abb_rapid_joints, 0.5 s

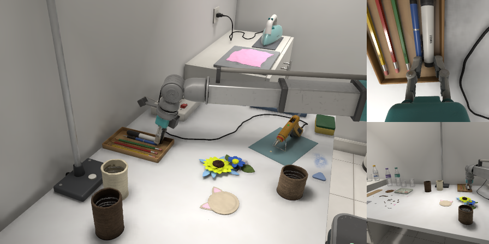R joints -18 188 188 -4 -76 18, 916 260 25, 26 1 -97, 0 -100 -1, 20. Torso joints 454. Camera 476 1090 612, 34 -80 -49, -91 -40 2
MoveAbsJ [-17.6,187.9,188.0,-4.3,-75.8,18.4], vmax, fine, tool0;
g_MoveTo 20.1;
Set_torso [453.8];

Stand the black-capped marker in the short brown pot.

g_MoveTo 0.1;
